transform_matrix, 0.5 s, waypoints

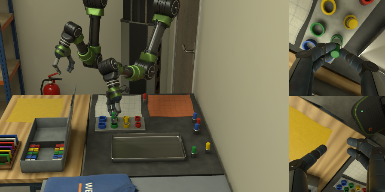R 440 -243 988, 0 0 -100, -86 51 0, 40, tips 0 -29 145, 12 28 146, -12 28 146. L 641 156 910, -3 -4 -100, 62 79 -5, 7, tips 0 12 145, 12 -11 146, -12 -13 147. Base. Camera 2124 862 1868, -83 -31 -46, -36 93 2
right matrix: -0.505 -0.863 0.000 0.440 -0.863 0.505 0.000 -0.243 0.000 0.000 -1.000 0.988; gripper: 0.040; thumb: 0.000 -0.029 0.145; index: 0.012 0.028 0.146; middle: -0.012 0.028 0.146
left matrix: -0.787 0.616 -0.028 0.641 0.617 0.786 -0.038 0.156 -0.001 -0.047 -0.999 0.910; gripper: 0.007; thumb: 0.000 0.012 0.145; index: 0.012 -0.011 0.146; middle: -0.012 -0.013 0.147
base: 0.000 0.000 0.000

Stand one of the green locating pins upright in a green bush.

right matrix: -0.505 -0.863 0.000 0.440 -0.863 0.505 -0.001 -0.243 0.001 0.000 -1.000 0.988; thumb: 0.000 -0.029 0.146
left matrix: -0.787 0.617 -0.034 0.640 0.617 0.785 -0.042 0.156 0.001 -0.054 -0.999 0.904; gripper: 0.000; thumb: 0.000 -0.002 0.139; index: 0.012 -0.002 0.142; middle: -0.012 0.001 0.141
